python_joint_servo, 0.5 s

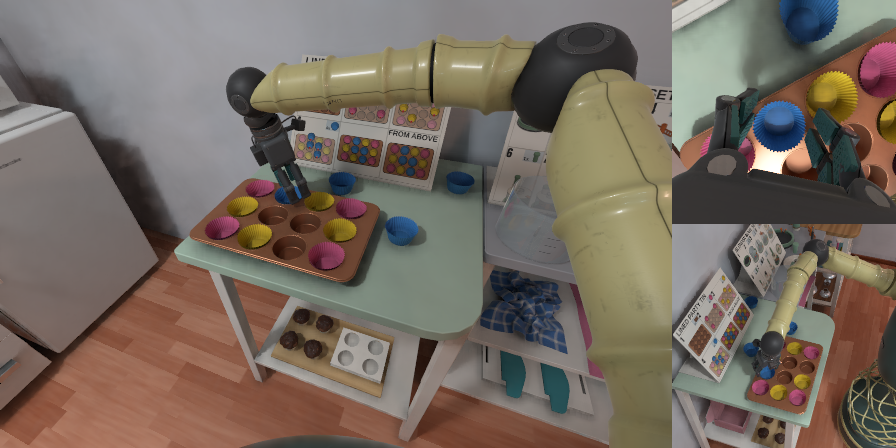R joints 114 1 75 85 104 89 -46, 714 213 855, 15 -21 -97, -82 -57 0, 72. Torso joints 409. Head 9 41. Camera 134 13 1265, 74 12 -66, 16 -99 0
arm.servo_j([1.985, 0.017, 1.308, 1.483, 1.823, 1.557, -0.796])
arm.gripper.move(0.072)
torso.move(0.409)
head.move(0.163, 0.720)

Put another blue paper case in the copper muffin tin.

arm.servo_j([1.998, 0.098, 1.300, 1.465, 1.817, 1.574, -0.895])
arm.gripper.move(0.080)
